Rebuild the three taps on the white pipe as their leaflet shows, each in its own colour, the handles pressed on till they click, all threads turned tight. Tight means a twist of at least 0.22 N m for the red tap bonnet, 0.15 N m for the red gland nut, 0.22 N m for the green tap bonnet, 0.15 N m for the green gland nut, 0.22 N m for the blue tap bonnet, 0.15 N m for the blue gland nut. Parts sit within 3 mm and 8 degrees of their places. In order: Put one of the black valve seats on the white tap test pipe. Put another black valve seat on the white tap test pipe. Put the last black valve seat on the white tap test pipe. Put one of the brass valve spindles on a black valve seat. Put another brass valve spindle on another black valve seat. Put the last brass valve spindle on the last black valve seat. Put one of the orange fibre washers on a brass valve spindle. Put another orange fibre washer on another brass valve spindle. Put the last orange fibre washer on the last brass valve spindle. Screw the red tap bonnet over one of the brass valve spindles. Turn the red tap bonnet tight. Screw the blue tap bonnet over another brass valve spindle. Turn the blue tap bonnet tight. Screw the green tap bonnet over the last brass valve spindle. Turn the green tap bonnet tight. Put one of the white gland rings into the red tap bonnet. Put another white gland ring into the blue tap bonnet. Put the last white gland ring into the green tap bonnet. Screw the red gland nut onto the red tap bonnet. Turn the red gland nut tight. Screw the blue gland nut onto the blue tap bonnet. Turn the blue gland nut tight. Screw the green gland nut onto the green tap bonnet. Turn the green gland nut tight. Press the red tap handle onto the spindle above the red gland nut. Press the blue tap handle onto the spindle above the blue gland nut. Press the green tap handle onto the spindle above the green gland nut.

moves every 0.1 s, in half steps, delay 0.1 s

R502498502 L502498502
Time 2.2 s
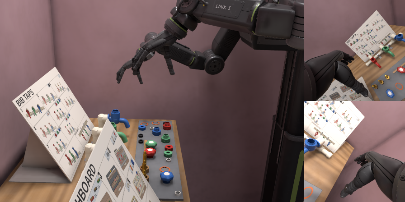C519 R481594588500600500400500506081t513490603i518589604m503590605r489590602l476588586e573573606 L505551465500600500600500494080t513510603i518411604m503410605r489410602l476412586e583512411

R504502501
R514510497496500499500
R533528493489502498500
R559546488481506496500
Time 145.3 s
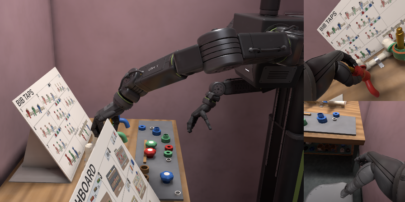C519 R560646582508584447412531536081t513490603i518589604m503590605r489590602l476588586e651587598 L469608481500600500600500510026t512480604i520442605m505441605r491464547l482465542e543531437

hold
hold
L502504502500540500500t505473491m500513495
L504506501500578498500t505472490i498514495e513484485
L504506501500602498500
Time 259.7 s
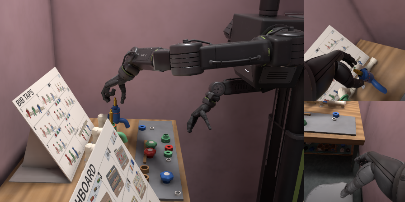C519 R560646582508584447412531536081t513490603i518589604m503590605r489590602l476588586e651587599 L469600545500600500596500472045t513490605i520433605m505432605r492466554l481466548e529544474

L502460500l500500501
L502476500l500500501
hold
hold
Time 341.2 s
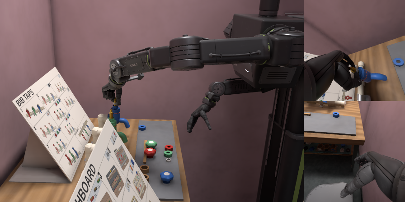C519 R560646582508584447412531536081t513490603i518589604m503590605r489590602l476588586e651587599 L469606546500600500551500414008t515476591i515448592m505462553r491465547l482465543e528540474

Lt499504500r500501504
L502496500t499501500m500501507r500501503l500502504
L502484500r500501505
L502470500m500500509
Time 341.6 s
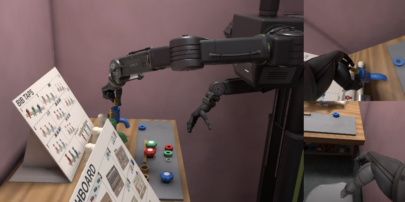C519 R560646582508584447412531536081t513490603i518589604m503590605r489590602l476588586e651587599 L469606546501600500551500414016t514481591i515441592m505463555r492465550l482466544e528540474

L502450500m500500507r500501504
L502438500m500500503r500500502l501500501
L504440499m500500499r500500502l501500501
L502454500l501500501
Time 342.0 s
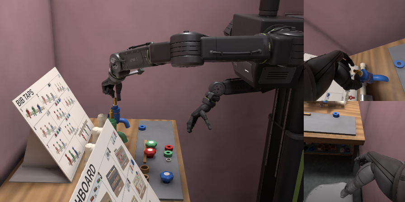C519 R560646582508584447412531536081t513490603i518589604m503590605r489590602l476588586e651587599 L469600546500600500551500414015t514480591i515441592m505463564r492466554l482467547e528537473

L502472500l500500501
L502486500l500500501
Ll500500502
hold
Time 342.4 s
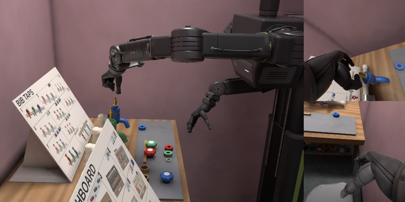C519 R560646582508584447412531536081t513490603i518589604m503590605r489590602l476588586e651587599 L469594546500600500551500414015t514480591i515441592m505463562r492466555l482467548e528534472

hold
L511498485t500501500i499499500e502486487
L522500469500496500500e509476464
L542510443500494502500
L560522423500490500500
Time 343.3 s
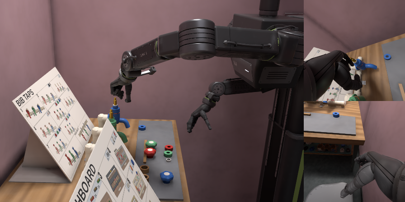C519 R560646582508584446412531536081t513490603i518589604m503590605r489590602l476588586e651587599 L480599531499600500556500417016t514481591i514440592m505463562r492466555l482467550e533528455

L591562406500488498500
L592564410500486498500
L595568414500486498500
L595570416500486498500
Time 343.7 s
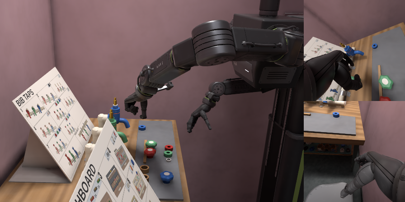C519 R560646582508584446412531536081t513490603i518589604m503590605r489590602l476588586e651587599 L494609515500600500562500422016t514481591i514440592m505463562r492466555l482467550e541529440

L594570420500488500500
L591570425500488500500
L581566435500490500500
L569558447500490498500
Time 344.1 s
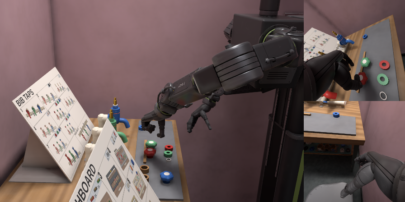C519 R560646582508584447412531536081t513490603i518589604m503590605r489590602l476588586e651587599 L508619504500600500567500426016t514481591i514440592m505463562r492466555l482467550e553540426

L552546463
L536534475
L520520488498498500500
Le504500497
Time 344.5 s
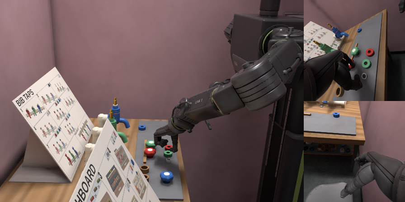C519 R560646582508584447412531536081t513490603i518589604m503590605r489590602l476588586e651587599 L519629495500600500571500429016t514481591i514440592m505463562r492466555l482467550e563547420

L504502499
hold
hold
hold
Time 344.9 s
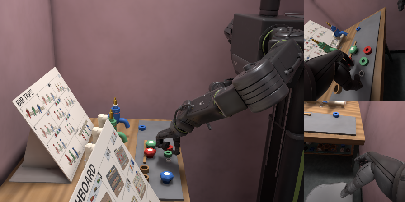C519 R560646582508584447412531536081t513490603i518589604m503590605r489590602l476588586e651587599 L520630494500600500571500430016t514481591i514440592m505463562r492466555l482467550e563547420

hold
hold
L500500502
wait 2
L500512502
L500524502
L501538504
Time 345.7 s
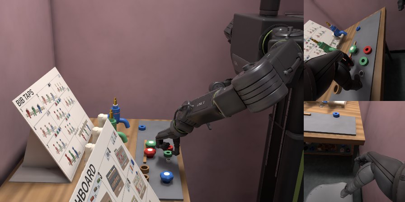C519 R560646582508584447412531536081t513490603i518589604m503590605r489590602l476588586e651587599 L520631494500600500571500430016t514481591i514440592m505463562r492466555l482467550e563547420

L500542502
L502538502
L502530502
L502518502
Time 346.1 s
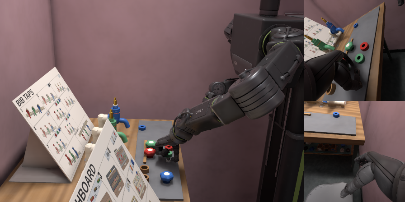C519 R560646582508584447412531536081t513490603i518589604m503590605r489590602l476588586e651587599 L520637494500600500571500430016t514481591i514440592m505463562r492466555l482467550e562551421

hold
hold
Lt500497500i500503500
Lt501495500i501505500
hold
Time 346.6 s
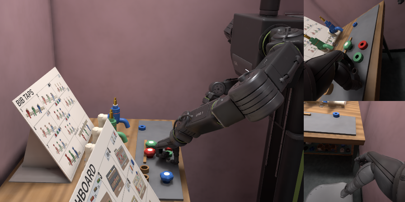C519 R560646582508584447412531536081t513490603i518589604m503590605r489590602l476588586e651587599 L520639494500600500571500430015t514479591i514441591m505463562r492466555l482467550e562553422

Li501505500
Li500505501
Lt500499500
Lt500498500i500505500
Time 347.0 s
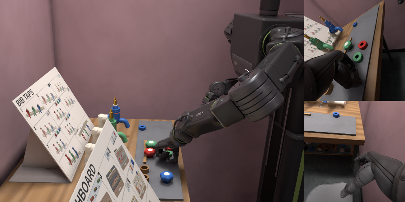C519 R560646582508584447412531536081t513490603i518589604m503590605r489590602l476588586e651587599 L520639494500600500571500430008t515476591i515447592m505463562r492466555l482467550e562553422

Lt500497500i501505500
Lt500501499i500501499
Lt500498498i501503498m500500499r500500499l500500499
L502498500t500496497i501505497m500500497r500500497l500500498
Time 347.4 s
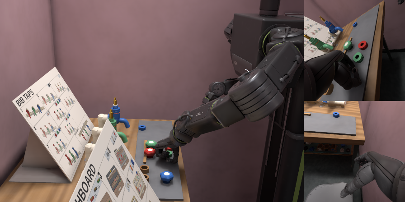C519 R560646582508584447412531536081t513490603i518589604m503590605r489590602l476588586e651587599 L520639494500600500571500430007t515476591i515449592m505463562r492466555l482467550e562553422

L502486500i501504498l501500498
L500472500t500495499i500504499m500500497l501499498
L500464500m500500497r500500498l501499498
L500462502r500500498
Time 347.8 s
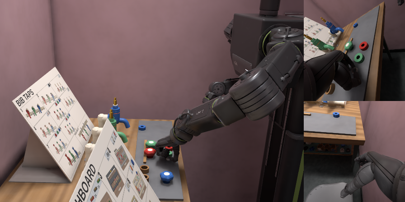C519 R560646582508584447412531536081t513490603i518589604m503590605r489590602l476588586e651587599 L520637494500600500571500430005t514474590i515449591m505463559r492466553l483467547e562552421

L502474502t501495498i501506498m500500497r500500498l500500498
hold
Lm500500498r500500498l500500498
Lm500500498r500500498
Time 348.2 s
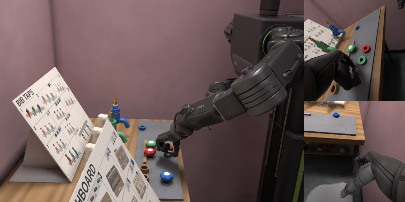C519 R560646582508584447412531536081t513490603i518589604m503590605r489590602l476588586e651587599 L520633494500600500571500430005t515474590i515450592m505463556r492466551l482466545e563549420

hold
hold
L495484503500496500500m500499499r500499499l500499499
L487468507500490500500
L468446514500484500500
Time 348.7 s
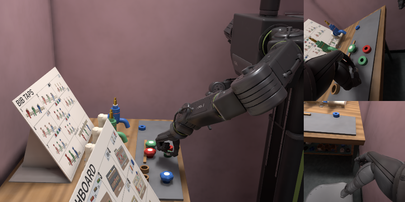C519 R560646582508584447412531536081t513490603i518589604m503590605r489590602l476588586e651587599 L519632494500600500572500431006t515474590i515450592m505463553r492466548l482466544e563549420

L453432520500478500500e474470513
L438422527500474500500m500500499r500499499e464466522
L430422528500472500500e458464527
L422424530500472500500e454466534
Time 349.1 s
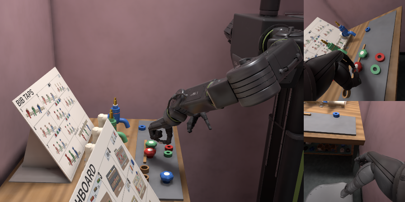C519 R560646582508584447412531536081t513490603i518589604m503590605r489590602l476588586e651587599 L511621497500600500580500440006t515474590i515450592m505462553r492465548l482465543e560545422

L421426532500472500500e453468538
L419428533500472502500e451468542
L417430533500470502500e450466547
L417434533500470502500
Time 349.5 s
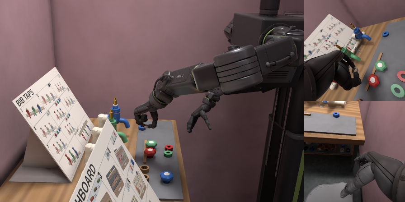C519 R560646582508584447412531536081t513490603i518589604m503590605r489590602l476588586e651586599 L498609502501600500588499453006t515474590i515450592m505462552r492464547l482465543e552539427

L413436536500470500500
L411440536500472500500
L409446536500472502500
L413458534500474502500
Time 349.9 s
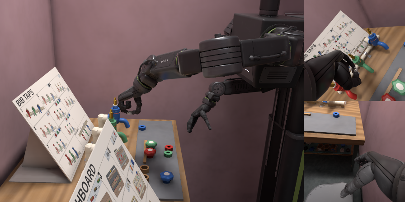C519 R560646582508584447412531536081t513490603i518589604m503590605r489590602l476588586e651587599 L484600507501600500595499469006t515474590i515450592m505462552r492464547l482465543e544534436

L420472530500476502500
L438490525500482502500e468498555
L456502517498486502500
L476506511
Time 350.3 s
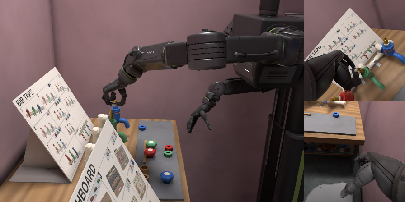C519 R560646582508584447412531536081t513490603i518589604m503590605r489590602l476588586e651587599 L472595512501600500598499480006t515474590i515450592m505462552r492464547l482465543e537533447

hold
hold
L502500500
hold
hold
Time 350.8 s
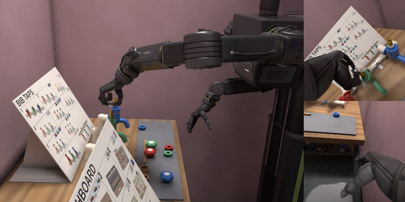C519 R560646582508584447412531536081t513490603i518589604m503590605r489590602l476588586e651587599 L468596513500600500599500484006t515474590i515450592m505462552r492464547l482465543e535533450

hold
L502512500
L502526500
L502540500
L502546500
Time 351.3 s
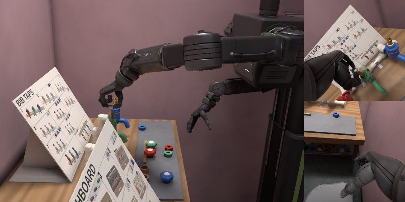C519 R560646582508584447412531536081t513490603i518589604m503590605r489590602l476588586e651587599 L468599513500600500599500483006t515474590i515450592m505462552r492464547l482465543e535534450

L502542500
L502532500t501496499i501504498
L502520502t500499499i500502499
Lt500501500i500499500
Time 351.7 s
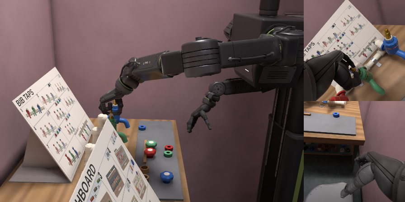C519 R560646582508584447412531536081t513490603i518589604m503590605r489590602l476588586e651587599 L468605513500600500599500483006t515475590i515450592m505462552r492464547l482465543e535539451

Lt500501500i500498500
L502500500t500502500i500498500
L502500500t500503500i500498500
Lt499506500i499493500m500500502r500500501l500500501
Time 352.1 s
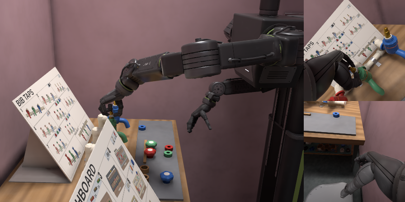C519 R560646582508584447412531536081t513490603i518589604m503590605r489590602l476588586e651587599 L468606513500600500599500483009t515476590i515448592m505462552r492464547l482465543e535539451

Lm500500504r500501504l500501503
L502496500t499502500i499495499m500503507r500501503
L502484500t500499500m500500507r500501506l500501504
L502468500m500500508l500501503
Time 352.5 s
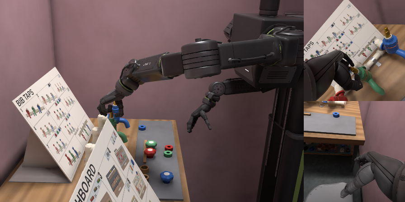C519 R560646582508584447412531536081t513490603i518589604m503590605r489590602l476588586e651587599 L468606513500600500599500483016t514481590i514441592m505464557r492465551l482466546e535539451

L502450502t500499500m500499504l500501503e501470494
Re498500500 L502438502r500500502e503462495
L502442502e503462495
L502452500l501500501
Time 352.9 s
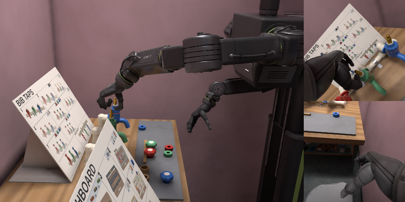C519 R560646582508584447412531536081t513490603i518589604m503590605r489590602l476588586e651586599 L468598513500600500599500484015t514480590i514441591m505463563r492466555l482467549e535536450

hold
L502484500
hold
hold
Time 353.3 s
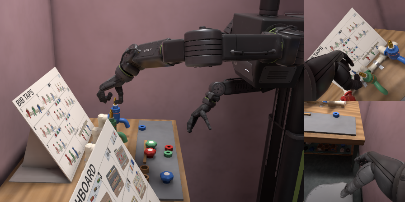C519 R560646582508584447412531536081t513490603i518589604m503590605r489590602l476588586e651587599 L469594513500600500599500483015t514480590i514441591m505463563r492466555l483467550e535532450

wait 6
Lt500501501i500499502
Lt500505507i500493509m499499510
Lt500516513i501482513m499490527
Lt501524512i504475510m499465539
Lt501525506m501454533
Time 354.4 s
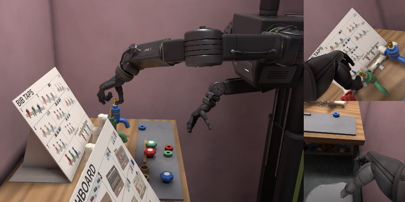C519 R560646582508584447412531536081t513490603i518589604m503590605r489590602l476588586e651587599 L469594513500600500599500483025t514485597i514433600m504463574r492466555l483467550e535532450

Lt498516501i502488500m501459516
Li503495500m501476503
Lt498502499m500489499
hold
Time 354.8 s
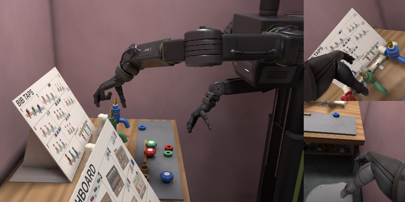C519 R560646582508584447412531536081t513490603i518589604m503590605r489590602l476588586e651587599 L469594513500600500599500483080t513510604i518411604m505415606r492466555l483467550e535532450

L506492499t500491501i501504501m500506500
L515478501500504500500t500486501i500509501m500512500
L536474505500510500500t500484501i500511500
L563480510500516500500t500487500m500511500
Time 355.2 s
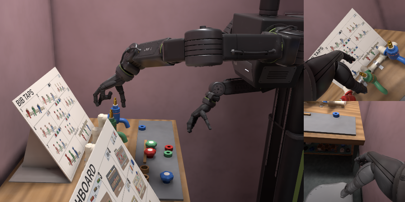C519 R560646582508584447412531536081t513490603i518589604m503590605r489590602l476588586e651587599 L469593513500600500599500483072t513503604i520418606m505417606r492466555l483467550e536531449

L588504513500522500500t500494500m500512500
L606532511502526500500t500493500i501505499m500511500e524508458
L614558510502530498500i500510500m500505500e526524456
L616576508502532498500t500498500i500501500e525538460
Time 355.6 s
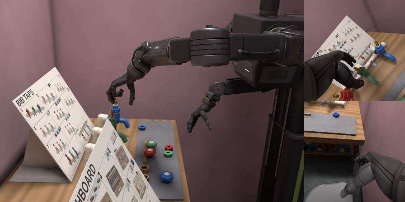C519 R560646582508584447412531536081t513490603i518589604m503590605r489590602l476588586e651587599 L479591515499600499597501475051t513491604i519425605m505430606r492466555l483467550e539531443

L615586504500532498500t500493499i500501500m500503499r500500499l500500499e526550464
L613592502500532498500t500499500i500503500m500502500r499500500l499500500e524554469
L610592500500530498500t500498500i500504500m500502500l500499500e525554471
L608592499502530500500t500502500i500501500l500500501
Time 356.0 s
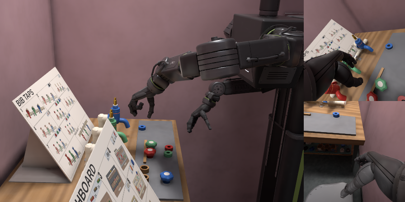C519 R560646582508584447412531536081t513490603i518589604m503590605r489590602l476588586e651587599 L497603516499600500591500458041t513485604i520430606m505434605r492466555l482467549e543538437

L599588497502528500500t500499500i500501500
L585578497500526500500t500501500i500502500
L567562497500520498500
L549546498500516498500
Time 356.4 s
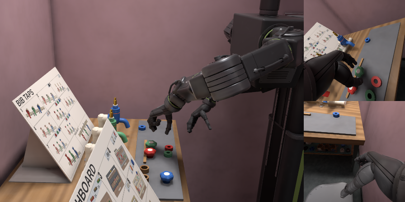C519 R560646582508584447412531536081t513490603i518589604m503590605r489590602l476588586e651587599 L515620515499600500582500442038t513486604i520434606m505435605r491466556l482467550e548547433

L532530498
hold
L508506500
hold
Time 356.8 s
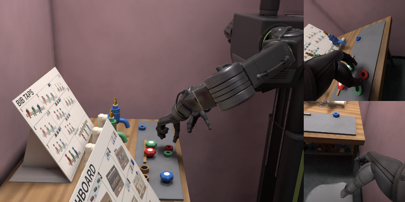C519 R560646582508584447412531536081t513490603i518589604m503590605r489590602l476588586e651587599 L521626515500600500578500437038t513486604i520435606m505435605r491466556l482467550e550551432

hold
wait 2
L502512500
L502526500
L502538500
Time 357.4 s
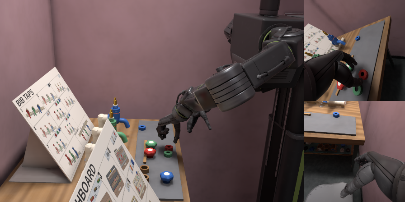C519 R560646582508584447412531536081t513490603i518589604m503590605r489590602l476588586e651587599 L521627515500600500577500437038t513486604i520435606m505435605r491466556l482467550e550552432

L500542500e498524511
L500538500
L502530502
hold
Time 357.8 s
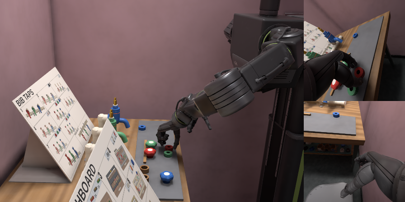C519 R560646582508584447412531536081t513490603i518589604m503590605r489590602l476588586e651587599 L521633515501600500577499437039t513486604i520435606m505435605r491466556l482467550e550556433

L502508502
hold
Lt500498500i500503500m500503500
Lt500495500i500505500m500505500
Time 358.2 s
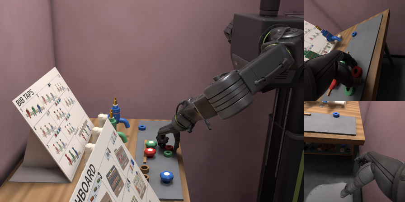C519 R560646582508584447412531536081t513490603i518589604m503590605r489590602l476588586e651587599 L522635515500600500577500437038t513486604i520435606m505435605r491466556l482467550e550557434

Li500506500
Lt500496500i500506500m500505500
Lt500496500i500507499m500505500
Li500507499m500505500
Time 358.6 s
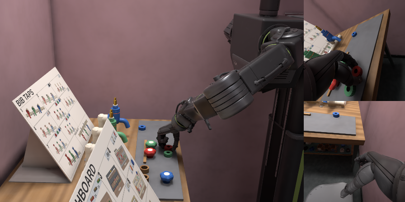C519 R560646582508584447412531536081t513490603i518589604m503590605r489590602l476588586e651587599 L521635515500600500577500437029t513482604i520439606m505441605r491466556l482467550e550557434

Lt500501500i500507500m500501500
Lt500497499i500501500m500502499
Lt501489498i499503499m500505498r500500498l500500498
Lt502481495i499506497m500508497l501500498
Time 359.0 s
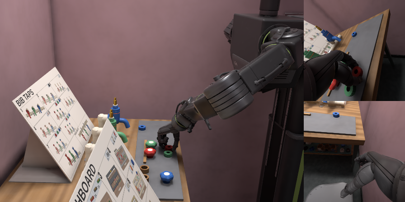C519 R560646582508584447412531536081t513490603i518589604m503590605r489590602l476588586e651587599 L521635515500600500577500437027t513482604i520443606m505443605r491466556l482467550e550557434

L502498500t502481495i499508497m500508497r500500497
L502486500i499509498m500509497l501499498
L500472500r500500498
L500462500t500489498i499506499m500507498r500500498l500500498
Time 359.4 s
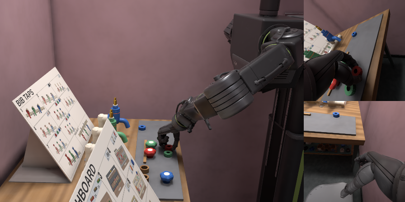C519 R560646582508584447412531536081t513490603i518589604m503590605r489590602l476588586e651587599 L522634515500600500578500437024t513479604i520443605m505443605r491466553l482467548e550557433

L502464500r500500498l500500498
L502474500r500500498
Lt501487497r500500498l500499498
hold
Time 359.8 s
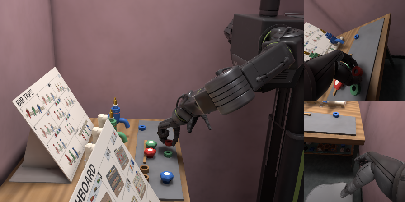C519 R560646582508584447412531536081t513490603i518589604m503590605r489590602l476588586e651587599 L521630515500600500578500437025t513480604i520443605m505443605r491466551l482467546e550554432

Lr500499498l500499498
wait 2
L491484498500496500500
L478466494500488500500r500499499l500499499
L452444483500478500500e495462495
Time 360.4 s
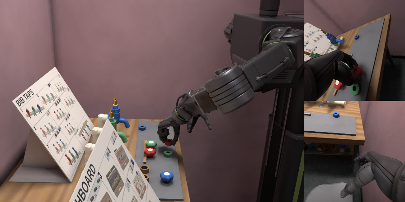C519 R560646582508584447412531536081t513490603i518589604m503590605r489590602l476588586e651587599 L521629515500600500578500437024t513480604i520443605m505443605r491465548l482465543e550553432

L427430472500468502500e493448495
L406420460500462502500
L396416451500458500500
L393416446500456500500
